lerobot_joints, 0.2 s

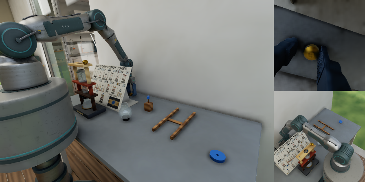R joints 4 71 74 -1 35 6, 676 -50 14, 0 -1 -100, 17 99 -1, 44. Torso joints 249. Base. Camera -196 -686 423, 79 51 -34, 52 -85 -7
{"j1.pos": 4.3, "j2.pos": 71.2, "j3.pos": 73.7, "j4.pos": -0.8, "j5.pos": 35.0, "j6.pos": 5.9, "grip.pos": 49, "t1.pos": 249.2, "forward.pos": 0.0, "left.pos": 0.0, "turn_left.pos": 0.0}

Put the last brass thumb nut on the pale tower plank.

{"j1.pos": 4.3, "j2.pos": 71.3, "j3.pos": 73.6, "j4.pos": -0.8, "j5.pos": 35.0, "j6.pos": 5.9, "grip.pos": 23, "t1.pos": 249.2, "forward.pos": 0.1, "left.pos": 0.3, "turn_left.pos": 0.0}
